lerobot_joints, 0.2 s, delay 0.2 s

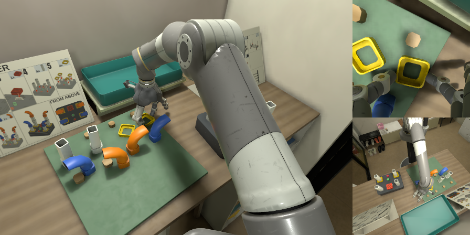R joints -30 59 4 67 -21 63 37, 645 372 39, 0 0 -100, 94 -34 0, 57, tips 0 -42 176, 30 107 171, 0 38 178, -30 107 170. Torso joints 843. Camera -29 191 706, 73 6 -69, 16 -98 8
{"j1.pos": -29.9, "j2.pos": 58.8, "j3.pos": 4.4, "j4.pos": 67.4, "j5.pos": -21.4, "j6.pos": 63.0, "j7.pos": 37.4, "grip.pos": 37, "thumb_x.pos": 0.0, "thumb_y.pos": -41.8, "thumb_z.pos": 175.8, "index_x.pos": 30.3, "index_y.pos": 106.7, "index_z.pos": 171.1, "middle_x.pos": 0.0, "middle_y.pos": 38.1, "middle_z.pos": 177.7, "ring_x.pos": -30.3, "ring_y.pos": 107.0, "ring_z.pos": 170.0, "t1.pos": 842.9}

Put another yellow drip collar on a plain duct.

{"j1.pos": -29.8, "j2.pos": 54.5, "j3.pos": 4.2, "j4.pos": 67.8, "j5.pos": -22.3, "j6.pos": 67.5, "j7.pos": 35.0, "grip.pos": 27, "thumb_x.pos": 0.0, "thumb_y.pos": -35.0, "thumb_z.pos": 174.8, "index_x.pos": 30.3, "index_y.pos": 101.2, "index_z.pos": 173.3, "middle_x.pos": 0.0, "middle_y.pos": 28.7, "middle_z.pos": 175.9, "ring_x.pos": -30.3, "ring_y.pos": 98.0, "ring_z.pos": 175.4, "t1.pos": 843.0}
